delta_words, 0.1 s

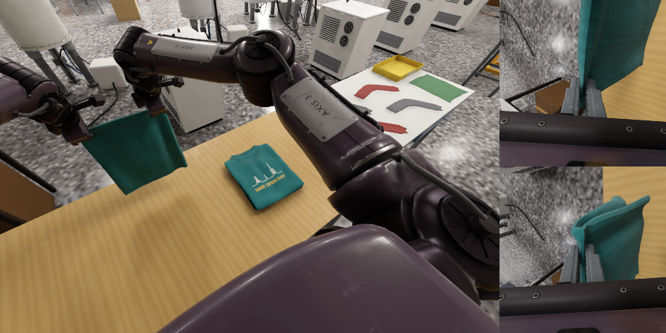R -327 412 572, -33 82 47, 47 57 -67, 8. L -497 413 454, -33 82 47, 47 57 -67, 8. Base. Head -34 52. Camera 835, 0 79 62, 100 0 0

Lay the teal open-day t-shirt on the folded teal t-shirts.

R right 1 tipaway 0 close 1 L right 1 tipaway 0 close 1 B502452498 E501500
